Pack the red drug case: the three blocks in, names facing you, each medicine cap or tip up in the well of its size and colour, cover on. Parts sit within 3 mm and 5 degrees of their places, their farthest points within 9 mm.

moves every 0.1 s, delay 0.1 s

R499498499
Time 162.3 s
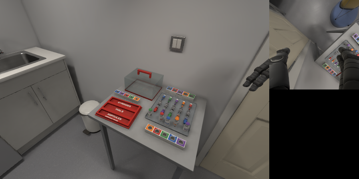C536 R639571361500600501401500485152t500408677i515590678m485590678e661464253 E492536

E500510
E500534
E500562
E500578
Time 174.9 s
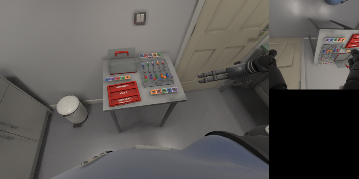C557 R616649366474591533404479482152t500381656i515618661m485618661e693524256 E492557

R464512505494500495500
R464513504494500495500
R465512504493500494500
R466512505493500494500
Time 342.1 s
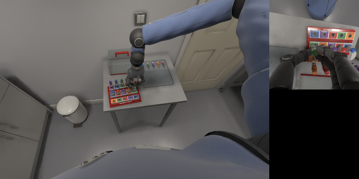C558 R498682378494600497403494478009t500483676i515516678m485514678e601552379 E492557

R500502498
R500504499
R499505499
R499504499
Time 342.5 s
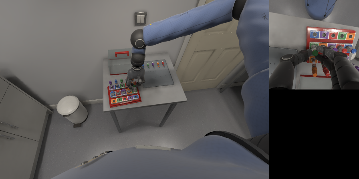C558 R498683377493600497403493478009t500483676i515516678m485514678e602553378 E492557

R499504499
R499504499
R499504499
R499504499
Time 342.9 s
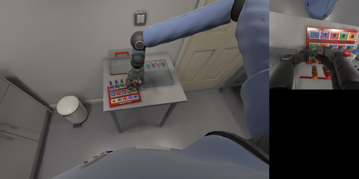C558 R498686377493600497403493478009t500483676i515516678m485514678e602555378 E492557

R499504499
R499504498
R499504498
R499503499
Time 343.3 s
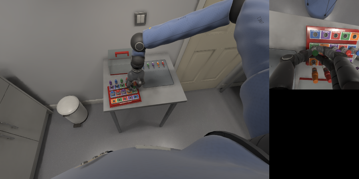C558 R498688377493600497403493478009t500483676i515516678m485514678e601556378 E492557

hold
hold
hold
R499499499t500502500i500498499m500499500
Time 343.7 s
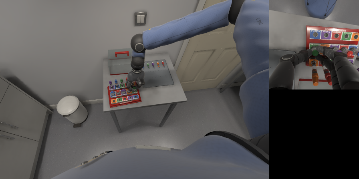C558 R498689377493600497403493478009t500483676i515516678m485514678e601557378 E492557

R499500499t500501500i500499500m500499500
Rt500499500i500502500m500502500
Rt500497500i500503500m500503500
Rt500496500i500504500m500504500
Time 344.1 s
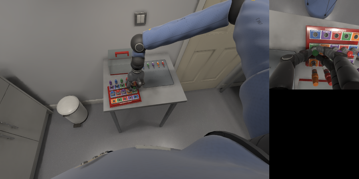C558 R498689377493600497403493478010t500483676i515516678m485515678e601557378 E492557

hold
Rt500499500m500503500
R499497498i500502500m500503500
R499493498
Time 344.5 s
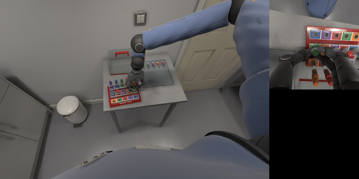C558 R498690377493600497403493478018t500479676i515520678m485519678e601557378 E492557

R499488499i500501500e502491500
R500480499t500499500
R500475499
R499478499
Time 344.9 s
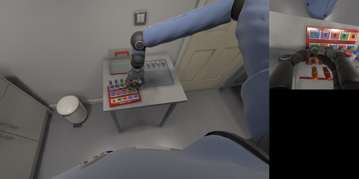C558 R498684377493600497403493478019t500479676i515521678m485521678e602553378 E492557

R499488499t500499500
R499495499
hold
hold
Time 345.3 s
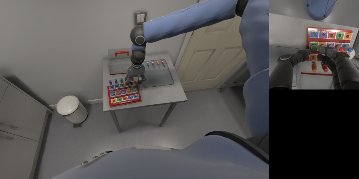C558 R498678377493600497403493478021t500478676i515521678m485521678e603549378 E492557

Rm500501500
Rt500490504i500510503m500510503
Rt500471507i500528505m500529505
Rt500444503i500551503m500551503
Rt500447498i500551499m500551499
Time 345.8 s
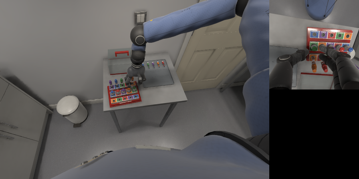C558 R498678377493600497403493478033t500472679i515527680m485527680e603549378 E492557

Rt500463494i500537495m500536495
Rt500482495i500522495m500522495
Rt500491497
Rt500495498
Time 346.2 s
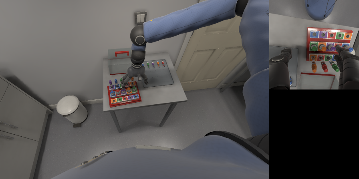C558 R498678377493600497403493478151t500411678i515585680m485585680e603549378 E492557

Rt500503499i500497499m500497499
R499497499t500512500i500489500m500488500
R499494499i500489499
R499490501t500510499i500490499m500490499
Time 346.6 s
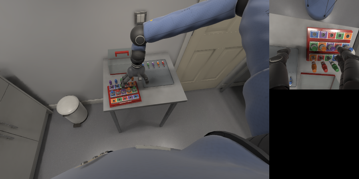C558 R498678377493600497403493478148t500413677i515584679m485584679e603549378 E492557

R498486504500499500500t500508499i500490499m500490499
R495484511500498500500t500507500i500488500m500489500
R492484517500496500500t500506500i500488500m500488500e494486502
R490485521501493500500t500507500i500487500m500488500e490485503
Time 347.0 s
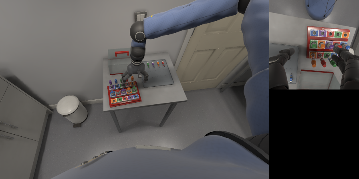C558 R498673380493600497403493477122t500426677i515570678m485570678e603546378 E492557

R489487523501489500500t500507500i500488500m500489500e490490503
R490489521502486499500t500508500i500487500m500488500e490494503
R491489520502485499500t500508500i500487499m500488500e488491504
R492490519502484500500t500509500i500488493m500488496e488490503
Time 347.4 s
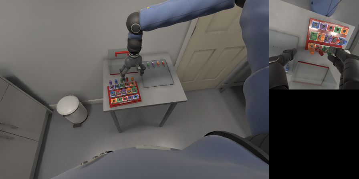C558 R494669388493600497407493465101t500433677i515556678m485558678e598541379 E492557

R491492518501484500500t500510500i500488487m500488490e489491503
R492495518501484500500t500510500i500488485m500487483e487494503
R492491520502484500500t500510499i500489489m500489486
R492492519502484499500t500511492i500490495m500490492
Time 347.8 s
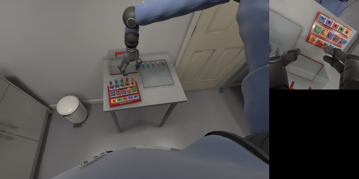C558 R491666398495600498419494442069t500446677i515537665m485538668e593538381 E492557

R491494518502484499500t500512487i500493499m500491498
R491493519501484500500t500512484i500495500m500495500
R491493519501484500500t500511489m500497500
R492493520502485499500t500508495
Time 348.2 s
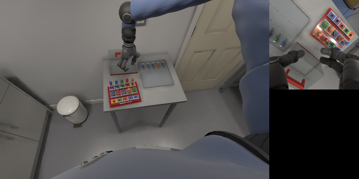C558 R488664405496600498433496426045t500460667i515527660m485528660e587535382 E492557

R492493520502485499500t500507499m500499500
R491493519501484500500t500498503
R491494519501484500500t500497501i500498499m500497499e482493502
R491494519501484499500t500503499i500500499m500499500e480493502
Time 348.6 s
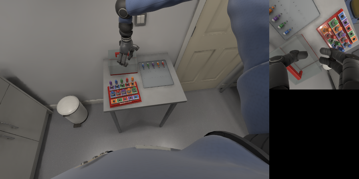C558 R484662415497600499455497411033t500470660i515525660m485526660e580531383 E492557

R491494519501484499500e479494502
R492495520501484500500e483493501
R491495520502484500500m500501500e482494501
R492495519502484499500i500500501
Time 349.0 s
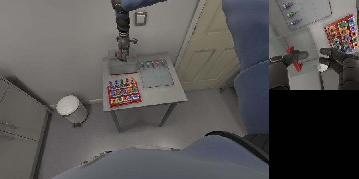C558 R481659424498600499477498403030t500472659i515525659m485525660e572527383 E492557

R491495519501485499500
R491496521501485500500
R490497522501486500500
R490497522501490499500
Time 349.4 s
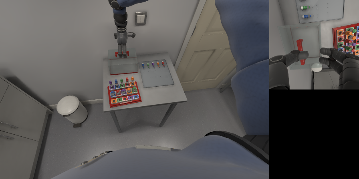C558 R477658433499600500501500400030t500473659i515525660m485526660e564524383 E492557

R490499521501493499500
R492502518
R494504514501499500500
R496506508
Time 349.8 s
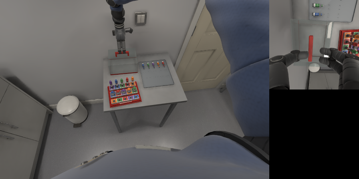C558 R474658442500600500512500401030t500473659i515525660m485526660e555525384 E492557

R498508503
R499507500
R499504499
R499503498
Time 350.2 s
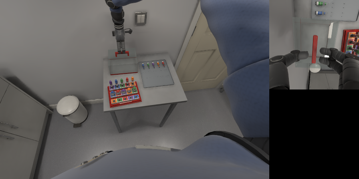C558 R473661445500600500512500401030t500473659i515525660m485526660e553528384 E492557

R499504498
R499503499
hold
hold
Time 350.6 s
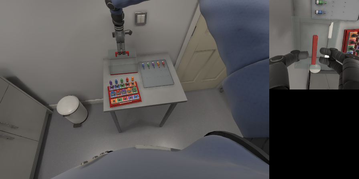C558 R473663445500600500512500401030t500473659i515525660m485526660e552530384 E492557

hold
R500503498
R501508497
R501512497
R500512498
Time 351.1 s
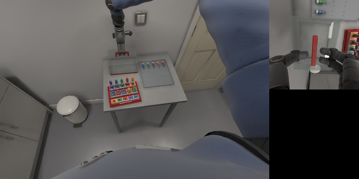C558 R473665445500600500512500401030t500473659i515525660m485526660e553531384 E492557

R499512498e493510501
R499510498
R499505498
R499501498
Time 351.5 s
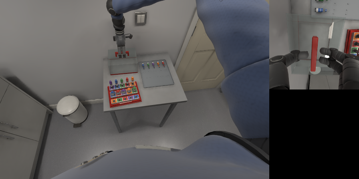C558 R473671445500600500512500401030t500473659i515525660m485526660e552534385 E492557

hold
Rt500505500i500495500m500495500
hold
Ri500495500m500495500
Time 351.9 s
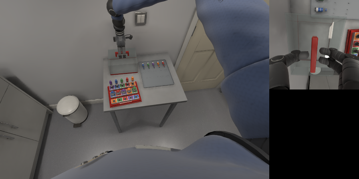C558 R473671444500600501512501401025t500475659i515523660m485523660e552534385 E492557

Rt500503500i500495500m500495500
Ri500495500m500495500
Rt500503500i500495500m500495500
Rt500504500i500495500m500495500
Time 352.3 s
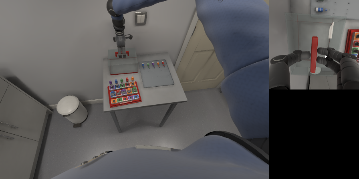C558 R473671444500600500512501401016t500479659i515518660m485518660e552534385 E492557

Rt500504500i500499500m500495500
Rt500504497i500496497m500497498
Rt500509494i500491495m500493495
Rt500513491i500487493m500489493
Ri500488494
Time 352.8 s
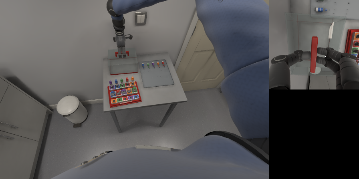C558 R473672444500600500512500401011t500481658i515515660m485515660e552534385 E492557

Rt500514493i500487494m500488495
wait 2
Rm500488494
hold
R499496499
R499493499
R499484499500500500500
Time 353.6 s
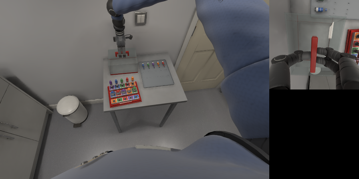C558 R473671444500600500512500401010t500482658i515514660m485514660e552534385 E492557

R499473498
R497466497
R493469495
R486477492
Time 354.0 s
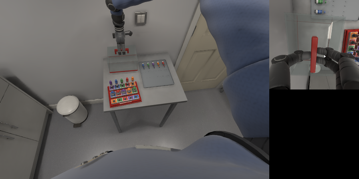C558 R473663444500600500512500401010t500482658i515514660m485514660e553529384 E492557

R479488489
R477499489
R480509490
R486516492e485513501
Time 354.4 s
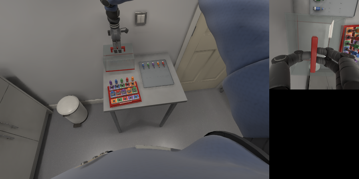C558 R466658441500600500512500401010t500482658i515514661m485514660e549526384 E492557

R493521495e488517502
R497518497e492518502
R499511498e495512501
R499504498
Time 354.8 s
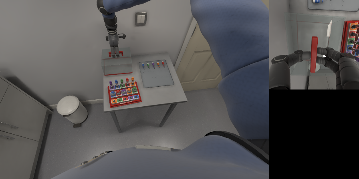C558 R462667439500600500512500401010t500482658i515514661m485514660e545533384 E492557

hold
hold
hold
hold
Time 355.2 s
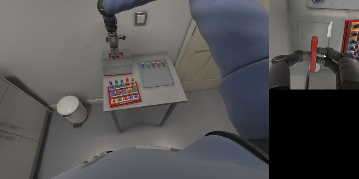C558 R462669439500600500512500401010t500482658i515514661m485514660e545533384 E492557

R499498499
R499500499
R499502499
R499503499
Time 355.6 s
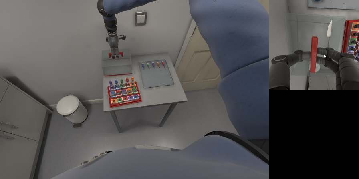C558 R462669439500600500512500401010t500482658i515514661m485514660e545533384 E492557

R499502499
R500502499
R500502498
R500502498
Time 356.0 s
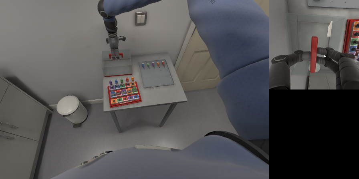C558 R462671439500600500512500401010t500482658i515514661m485514660e544535384 E492557

R499502498
R499497499
hold
hold
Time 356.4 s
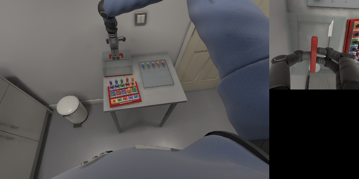C558 R462672439500600500512500401010t500482658i515514660m485514660e544535385 E492557

R500497498
hold
hold
R499500498t500510494i500491495m500491495
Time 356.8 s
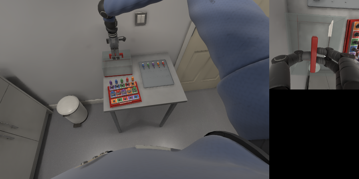C558 R462672439500600500512500401010t500482658i515514660m485514660e544535384 E492557

Rt500503499i500497499m500497499
Rt500499500i500501500m500501500
R499500499t500498500i500502500m500502500
Rt500497500i500503500m500503500
Rt500496500i500505500m500505500
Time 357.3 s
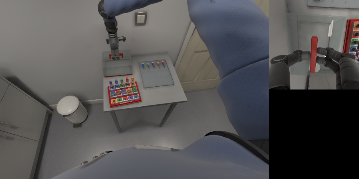C558 R462672439500600500512500401013t500480659i515515661m485516660e544536385 E492557

Rt500490501i500511500m500511500
R500497498t500494500m500509500
R500493498i500506500
R501488499
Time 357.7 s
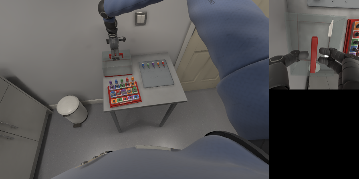C558 R462672439500600500512500401031t500472659i515525661m485525660e544535384 E492557

R507476499
R518467500
R536475501500506500500
R551491501500513499500
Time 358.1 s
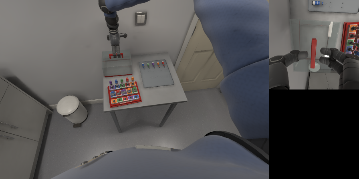C558 R466663439500600501512501401033t500471659i515527661m485527660e550529384 E492557

R551504502500522498500e537507500
R541509502500529498500t500505500i500495500m500495500e529512500
R534513501500533498500t500506500i500494500e523519501
R533514500501534498500m500495500e525521500
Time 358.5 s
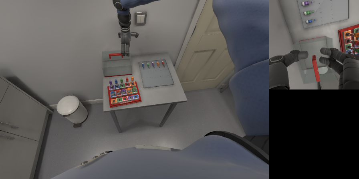C558 R485663441501600501482501402031t500473659i515526661m485526660e566530384 E492557

R533515500502534497500t500501499i500498499m500499499e524521499
R533517500502534497500t500505497i500495497m500495498e521523499
R531519501502534498500t500499499i500498499m500499499e518523499
R530523500502534498500t500503499i500495499m500495499
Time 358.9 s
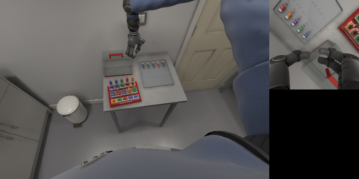C558 R499669441504600501442504419022t500477658i515521660m485522660e578537383 E492557

R526525500502533498500t500499502i500502501m500501501
R523528500502533498500
R518533500503530498500i500503501
R512537500503524499500
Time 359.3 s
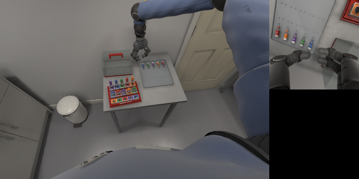C558 R512682442507600501408507463018t500479658i515519659m485520660e585548383 E492557

R506534499502514499500e495527500
R502528499e492519500
R499517498500501500500
R499508498
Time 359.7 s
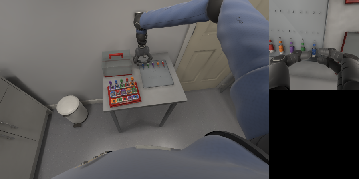C558 R516695443509600502401509485019t500478659i515520660m485520660e584559382 E492557

R499502499
R499501499
hold
hold
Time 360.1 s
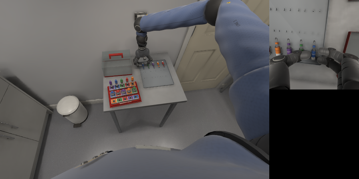C558 R516699443509600501401509486019t500478659i515520660m485520660e584561382 E492557

hold
R500499498
R501501496
R501502495
R501503496
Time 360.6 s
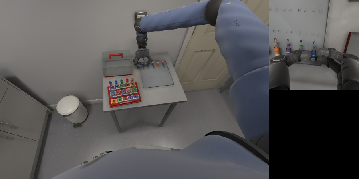C558 R516700442509600501401509486020t500478659i515520660m485520660e584561382 E492557

R500504498
R500505499
R499504499
R499504499
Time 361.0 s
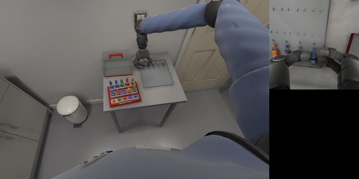C558 R517703441509600501401509486020t500478659i515520660m485520660e584563382 E492557

R499504499
hold
R500498499
hold
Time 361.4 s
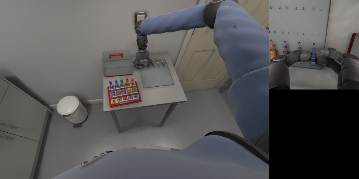C558 R516704442508600501401508486019t500478659i515520660m485520659e584564382 E492557

hold
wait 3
Rt500504500i500497500m500497501
Rt500506500i500495500m500496500
Rm500495500
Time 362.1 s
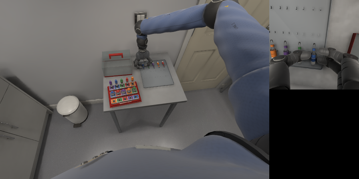C558 R517704442509600501401509486016t500480659i515519660m485519660e584564382 E492557

Rt500504500i500495500m500495500
Rt500503500i500495500m500495500
Rt500498500i500495500m500495500
Ri500495500m500500499
